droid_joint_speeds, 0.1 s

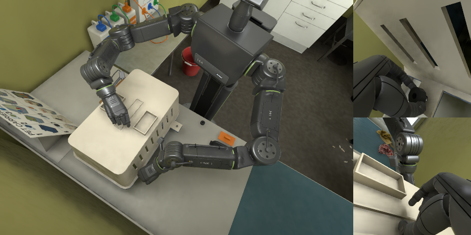R joints 69 36 -55 87 102 -65 -38, 567 -64 297, 8 30 -95, 21 93 31, 16, tips 12 20 103, 13 61 105, 5 36 63, -8 34 56, -18 33 50. L joints 79 35 -89 86 56 -53 44, 630 113 158, 2 -1 -100, -95 30 -2, 12, tips 13 -22 104, 13 -55 105, 6 -38 52, -8 -35 47, -18 -35 43. Torso joints 762. Base. Camera 690 209 903, -40 -22 -89, -67 73 12

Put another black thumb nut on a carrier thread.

[0.00, 0.00, 0.00, 0.00, 0.00, 0.00, 0.00, 0.49, 0.000, 0.000, 0.000, 0.000, 0.000, 0.000, 0.000, 0.000, 0.000, 0.000, 0.000, 0.000, 0.000, 0.000, 0.000, -0.02, 0.00, 0.00, 0.00, -0.02, 0.02, 0.01, 1.00, 0.000, 0.000, 0.000, 0.000, 0.000, 0.000, 0.000, 0.000, 0.000, 0.000, 0.000, 0.000, 0.000, 0.000, 0.000, 0.000, 0.000, 0.000, 0.00]
